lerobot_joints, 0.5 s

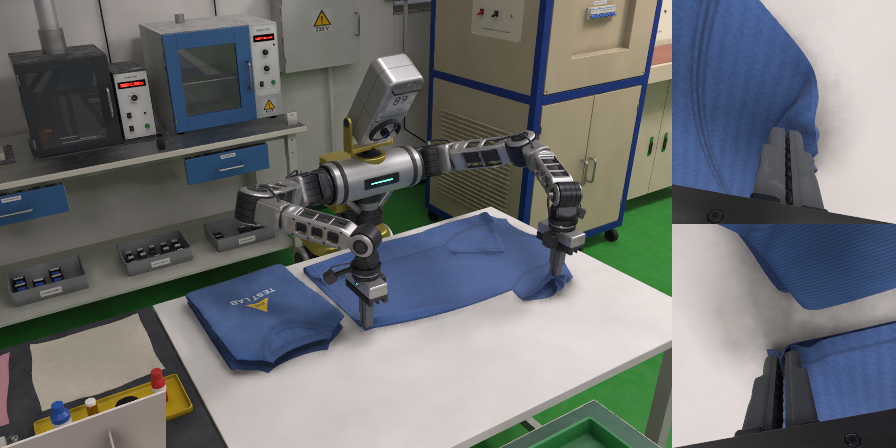R joints 115 50 -117 93 -75 82 -51, 476 -280 22, 0 0 -100, -100 1 0, 4. L joints 110 28 -116 61 -67 85 -62, 569 227 46, -1 0 -100, 100 0 -1, 2. Torso joints 234. Base. Camera 1514 -906 854, -79 43 -43, 49 87 -3
{"right_j1.pos": 114.8, "right_j2.pos": 50.4, "right_j3.pos": -116.8, "right_j4.pos": 93.2, "right_j5.pos": -74.9, "right_j6.pos": 82.3, "right_j7.pos": -51.2, "right_grip.pos": 4, "left_j1.pos": 110.0, "left_j2.pos": 27.8, "left_j3.pos": -116.1, "left_j4.pos": 60.8, "left_j5.pos": -66.5, "left_j6.pos": 85.5, "left_j7.pos": -62.4, "left_grip.pos": 2, "t1.pos": 234.2, "forward.pos": 0.0, "left.pos": 0.0, "turn_left.pos": 0.0}

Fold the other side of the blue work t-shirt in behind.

{"right_j1.pos": 116.3, "right_j2.pos": 51.9, "right_j3.pos": -116.4, "right_j4.pos": 95.8, "right_j5.pos": -74.8, "right_j6.pos": 83.6, "right_j7.pos": -49.9, "right_grip.pos": 4, "left_j1.pos": 115.2, "left_j2.pos": 31.8, "left_j3.pos": -115.1, "left_j4.pos": 68.8, "left_j5.pos": -64.8, "left_j6.pos": 90.2, "left_j7.pos": -58.6, "left_grip.pos": 3, "t1.pos": 234.2, "forward.pos": -0.1, "left.pos": 0.0, "turn_left.pos": 0.0}
